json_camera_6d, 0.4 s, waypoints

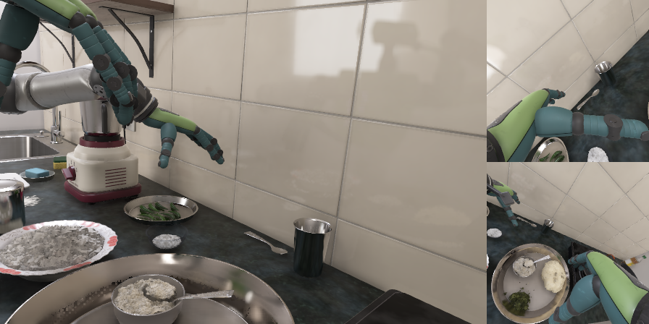R -179 -52 361, -7 97 23, 93 -2 37, 96, tips 15 -12 123, 21 106 124, 4 106 125, -13 107 122, -28 104 102. L -115 14 753, 12 95 28, -88 23 -41, 96, tips 105 18 72, 23 -119 118, 4 -127 121, -14 -120 117, -32 -113 96. Camera 374, 7 -97 -23
{"right": {"position": [-0.179, -0.052, 0.361], "rotation": [-0.360, -0.242, 0.901, 0.930, -0.019, 0.366], "gripper": 0.096, "thumb": [0.015, -0.012, 0.123], "index": [0.021, 0.106, 0.124], "middle": [0.004, 0.106, 0.125], "ring": [-0.013, 0.107, 0.122], "little": [-0.028, 0.104, 0.102]}, "left": {"position": [-0.115, 0.014, 0.753], "rotation": [0.456, 0.200, -0.867, -0.882, 0.233, -0.410], "gripper": 0.096, "thumb": [0.105, 0.018, 0.072], "index": [0.023, -0.119, 0.118], "middle": [0.004, -0.127, 0.121], "ring": [-0.014, -0.120, 0.117], "little": [-0.032, -0.113, 0.096]}}

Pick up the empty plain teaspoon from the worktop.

{"right": {"position": [-0.179, -0.052, 0.362], "rotation": [-0.360, -0.243, 0.901, 0.930, -0.019, 0.366], "gripper": 0.096, "thumb": [0.015, -0.012, 0.123], "index": [0.021, 0.106, 0.124], "middle": [0.004, 0.106, 0.125], "ring": [-0.013, 0.107, 0.122], "little": [-0.028, 0.104, 0.102]}, "left": {"position": [-0.048, 0.087, 0.757], "rotation": [0.481, 0.180, -0.858, -0.855, 0.311, -0.414], "gripper": 0.096, "thumb": [0.115, 0.012, 0.056], "index": [0.023, -0.121, 0.117], "middle": [0.004, -0.127, 0.120], "ring": [-0.014, -0.119, 0.117], "little": [-0.033, -0.116, 0.093]}}
